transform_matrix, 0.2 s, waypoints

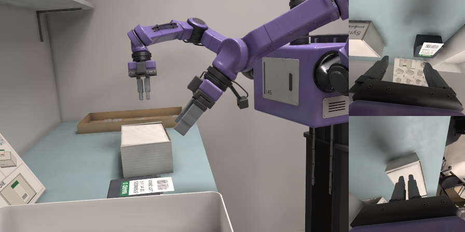R 548 -196 192, 7 22 -97, -94 34 1, 12. L 566 220 183, 64 -19 -74, 35 94 6, 94. Base. Camera 848 997 391, -31 -92 -22, -94 34 -7
right matrix: -0.336 -0.939 0.072 0.548 -0.913 0.344 0.217 -0.196 -0.229 0.007 -0.973 0.192; gripper: 0.012
left matrix: -0.684 0.350 0.641 0.566 0.298 0.935 -0.192 0.220 -0.666 0.060 -0.743 0.183; gripper: 0.094
base: 0.000 0.000 0.000

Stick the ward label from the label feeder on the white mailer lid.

right matrix: -0.496 -0.865 0.080 0.562 -0.852 0.502 0.148 -0.194 -0.168 0.006 -0.986 0.186
left matrix: -0.588 0.449 0.673 0.567 0.469 0.867 -0.169 0.234 -0.659 0.217 -0.720 0.174
